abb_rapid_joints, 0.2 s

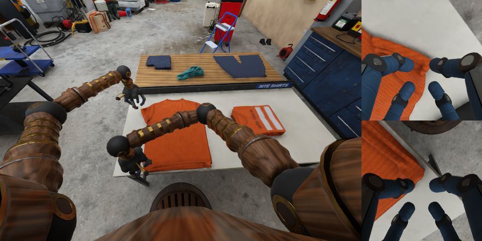R joints -5 61 -94 114 62 -98 27, 314 217 126, 0 0 -100, 0 100 0, 40, tips 0 -30 179, 30 0 179, 0 30 179, -30 0 179. L joints 40 75 -93 75 76 -83 -54, 797 286 126, 0 0 -100, 0 100 0, 40, tips 0 30 179, 30 0 179, 0 -30 179, -29 0 179. Torso joints 432. Base. Head -5 55. Camera 111 -3 845, 57 -5 -82, -9 -100 0
T_ROB_R: MoveAbsJ [-4.8,61.0,-93.7,113.8,61.7,-98.3,27.5], vmax, fine, tool0;
T_ROB_R: g_MoveTo 40.0;
T_ROB_R: Set_thumb [0.0,-29.8,178.8];
T_ROB_R: Set_index [30.2,-0.2,178.8];
T_ROB_R: Set_middle [0.1,29.8,179.0];
T_ROB_R: Set_ring [-30.3,-0.1,178.5];
T_ROB_L: MoveAbsJ [40.3,74.9,-92.9,74.8,75.8,-83.4,-54.1], vmax, fine, tool0;
T_ROB_L: g_MoveTo 40.3;
T_ROB_L: Set_thumb [0.0,30.1,179.0];
T_ROB_L: Set_index [30.0,0.0,178.7];
T_ROB_L: Set_middle [0.0,-29.7,178.6];
T_ROB_L: Set_ring [-29.4,-0.1,178.7];
Set_torso [431.7];
Set_base [0.0,0.0,0.0];
Set_head [-5.0,54.9];

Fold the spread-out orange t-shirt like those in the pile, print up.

T_ROB_R: MoveAbsJ [-5.5,61.0,-93.6,113.9,61.6,-98.6,28.1], vmax, fine, tool0;
T_ROB_R: g_MoveTo 39.9;
T_ROB_R: Set_thumb [0.0,-30.2,178.8];
T_ROB_R: Set_index [30.5,0.0,179.0];
T_ROB_R: Set_middle [0.2,30.4,178.8];
T_ROB_R: Set_ring [-30.1,-0.2,178.6];
T_ROB_L: MoveAbsJ [41.2,75.0,-93.0,76.2,75.7,-83.5,-53.6], vmax, fine, tool0;
T_ROB_L: g_MoveTo 39.9;
T_ROB_L: Set_thumb [0.0,30.0,179.0];
T_ROB_L: Set_index [30.3,-0.2,178.7];
T_ROB_L: Set_middle [0.1,-29.3,178.6];
T_ROB_L: Set_ring [-29.6,-0.1,179.3];
Set_base [24.3,-10.6,0.0];
Set_head [-5.1,55.0];
